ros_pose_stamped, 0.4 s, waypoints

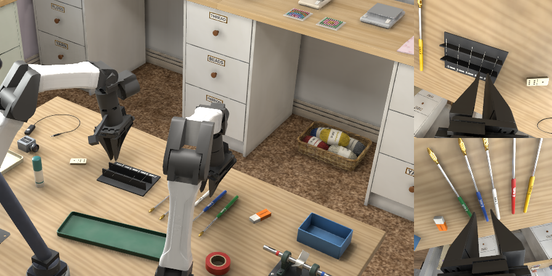R 434 -188 864, 25 0 -97, 16 99 4, 28. L 426 109 876, 7 -17 -98, -9 98 -18, 13. Camera -815 -812 1978, 74 37 -56, 47 -88 3
right_pose: {position: {x: 0.4343, y: -0.1881, z: 0.8643}, orientation: {x: 0.082, y: 0.989, z: 0.010, w: 0.123}}
right_gripper: {position: 0.0280}
left_pose: {position: {x: 0.4258, y: 0.1085, z: 0.8760}, orientation: {x: -0.046, y: 0.995, z: -0.089, w: 0.029}}
left_gripper: {position: 0.0131}

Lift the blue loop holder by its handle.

right_pose: {position: {x: 0.4372, y: -0.1876, z: 0.8621}, orientation: {x: 0.077, y: 0.989, z: 0.011, w: 0.127}}
right_gripper: {position: 0.0240}
left_pose: {position: {x: 0.4272, y: 0.1077, z: 0.8736}, orientation: {x: -0.042, y: 0.995, z: -0.088, w: 0.024}}
